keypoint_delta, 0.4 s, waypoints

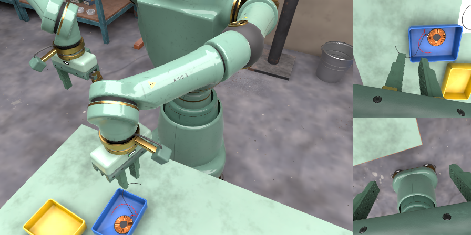R -251 486 562, 0 100 0, -87 0 49, 110. L -100 504 304, -1 100 -2, -64 -2 -77, 22. Camera 1476, 0 72 69, 100 0 0

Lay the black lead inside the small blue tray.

R500500500501500500501499500 L502506502498500502495499505
